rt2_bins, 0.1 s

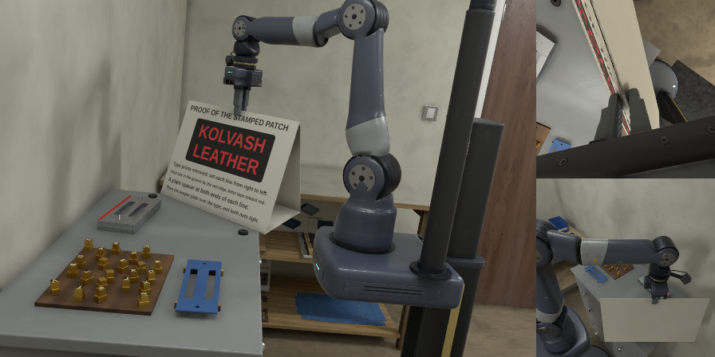R 409 -247 1235, 1 0 -100, -64 -76 0, 12. Base. Camera 370 1120 1379, -4 -97 -23, -99 2 11

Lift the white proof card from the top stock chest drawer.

0 122 120 124 129 127 128 255 128 128 128
